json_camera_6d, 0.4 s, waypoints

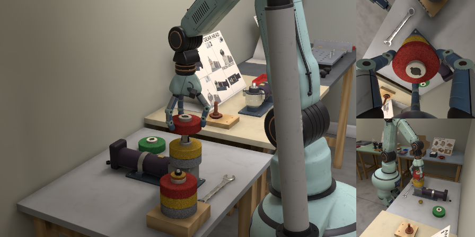R 22 7 1442, 0 93 36, -96 -10 28, 92, tips 0 -53 147, 47 26 147, -48 27 147. Base. Camera 747, -2 -93 -36
{"arm": {"position": [0.022, 0.007, 1.442], "rotation": [-0.294, 0.347, -0.891, -0.956, -0.102, 0.275], "gripper": 0.092, "thumb": [0.000, -0.053, 0.147], "index": [0.047, 0.026, 0.147], "middle": [-0.048, 0.027, 0.147]}, "base": [0.000, 0.000, 0.000]}

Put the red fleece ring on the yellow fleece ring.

{"arm": {"position": [0.022, 0.017, 1.446], "rotation": [-0.293, 0.347, -0.891, -0.956, -0.102, 0.275], "gripper": 0.078, "thumb": [0.000, -0.031, 0.144], "index": [0.018, 0.010, 0.141], "middle": [-0.019, 0.011, 0.141]}, "base": [0.000, 0.000, 0.000]}
